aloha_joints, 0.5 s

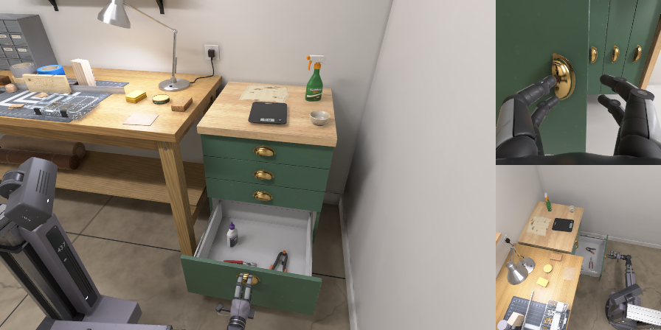R joints -8 28 40 89 -82 -90, 591 326 215, 0 100 -2, 0 2 100, 65, tips 19 -41 146, 18 41 146, -18 40 146, -18 -41 146. Torso joints 75. Camera 724 -313 1273, -16 80 -58, 98 19 0
[-0.147, 0.028, 0.040, 1.552, -1.427, -1.569, 0.52, 0.019, -0.041, 0.146, 0.018, 0.041, 0.146, -0.018, 0.040, 0.146, -0.018, -0.041, 0.146, 0.075]

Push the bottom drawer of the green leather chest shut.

[-0.147, 0.028, 0.040, 1.569, -1.427, -1.571, 0.52, 0.019, -0.041, 0.146, 0.018, 0.041, 0.146, -0.018, 0.041, 0.146, -0.018, -0.041, 0.146, 0.045]
